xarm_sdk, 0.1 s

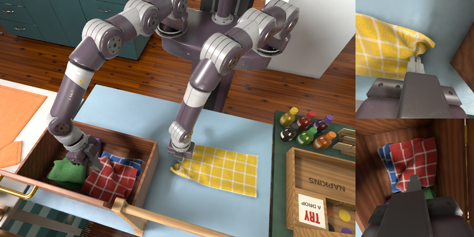R 617 -302 910, 17 33 -93, 99 -4 17, 0. L 464 -31 813, 1 4 -100, 0 -100 -4, 3. Base. Camera 810 39 1657, -53 -14 -84, -27 96 1
right.set_servo_cartesian([616.6, -301.9, 910.2, 169.8, -19.4, 91.4])
right.set_gripper_position(0)
left.set_servo_cartesian([463.9, -30.6, 813.5, -177.9, -0.7, -0.1])
left.set_gripper_position(30)
base.move(0.0, 0.0, 0.0)

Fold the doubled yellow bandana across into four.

right.set_servo_cartesian([616.9, -301.6, 910.2, 169.9, -19.4, 91.4])
left.set_servo_cartesian([463.1, -29.2, 810.4, -177.7, -0.5, 0.0])
left.set_gripper_position(49)
base.move(0.0, 0.1, 0.0)
